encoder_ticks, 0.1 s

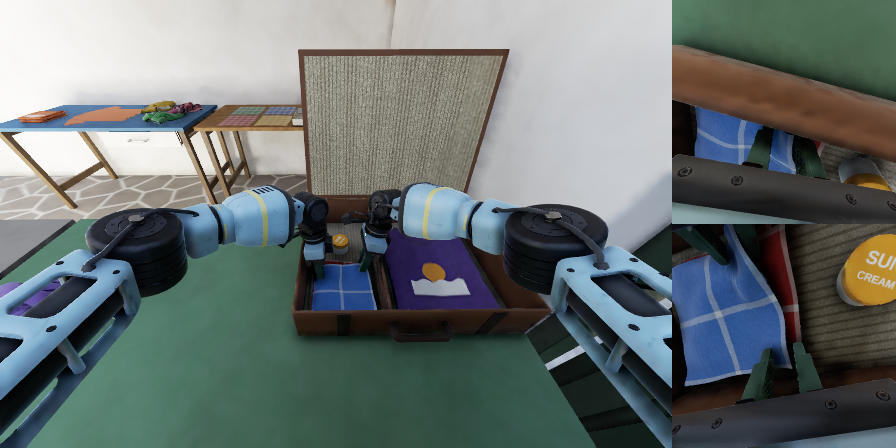R joints 105 11 -111 52 -64 68 -57, 590 -78 850, -14 23 -96, 99 2 -14, 24. L joints 104 8 -105 56 103 -74 -43, 564 44 851, -13 -9 -99, 99 1 -14, 24. Torso joints 455. Base. Head 0 41. Camera 168 0 1379, 75 0 -66, 0 -100 0
3245,2176,791,2636,1323,2824,1403,24,3226,2134,856,2689,3216,1203,1562,24,455,0,0,2048,2048,2518

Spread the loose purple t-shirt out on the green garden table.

3249,2179,787,2644,1305,2793,1412,24,3226,2130,855,2680,3193,1225,1560,24,455,0,0,2048,2047,2518
